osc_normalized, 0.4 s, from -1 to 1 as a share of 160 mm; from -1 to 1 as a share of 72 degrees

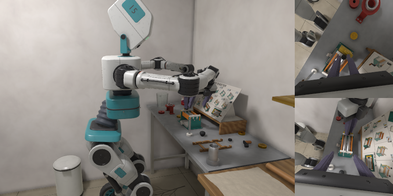R 488 -62 174, -5 55 -83, 99 10 0, 82. L 486 111 115, 0 0 -100, 65 76 0, 26. Base. Camera 0 -1262 536, 15 96 -24, 99 -15 -1

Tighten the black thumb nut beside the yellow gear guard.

[0.000, 0.000, 0.000, 0.000, 0.000, 0.000, -0.29, -0.001, -0.001, -0.003, 0.000, -0.002, 0.509, 0.59, 0.000, 0.000, 0.000]
